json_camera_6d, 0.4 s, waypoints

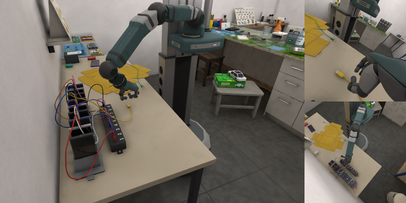R -120 -10 962, -17 72 67, 88 -19 44, 6, tips 18 32 106, 18 63 108, 6 43 74. Base. Camera 556, 0 -86 -51
{"arm": {"position": [-0.120, -0.010, 0.962], "rotation": [-0.444, -0.665, 0.601, 0.879, -0.193, 0.436], "gripper": 0.006, "thumb": [0.018, 0.032, 0.106], "index": [0.018, 0.063, 0.108], "middle": [0.006, 0.043, 0.074]}, "base": [0.000, 0.000, 0.000]}

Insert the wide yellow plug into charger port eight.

{"arm": {"position": [-0.121, 0.028, 1.011], "rotation": [-0.396, -0.694, 0.601, 0.902, -0.169, 0.398], "gripper": 0.006, "thumb": [0.017, 0.031, 0.107], "index": [0.018, 0.063, 0.108], "middle": [0.006, 0.044, 0.075]}, "base": [0.000, 0.000, -0.001]}
